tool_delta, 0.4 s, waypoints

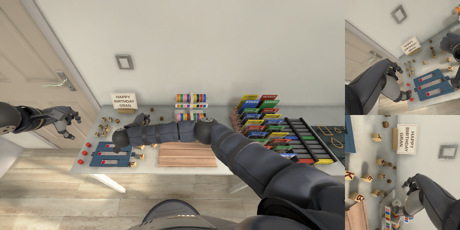R -115 560 394, 66 67 34, -46 0 89, 38, tips 15 10 124, 15 84 126, 6 44 74, -10 40 66, -21 40 59. L -368 400 269, 0 100 0, 13 0 -99, 38, tips 15 -10 124, 15 -83 125, 6 -43 74, -10 -41 66, -22 -40 59. Base. Camera 1507, 0 77 64, 100 0 0

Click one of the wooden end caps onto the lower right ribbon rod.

R501501500500500500499t500500500i500500500m500500500r500500500l500500499 L499499501500500500501t500500500i500500500m500500500r500500499l500500500 B574502523
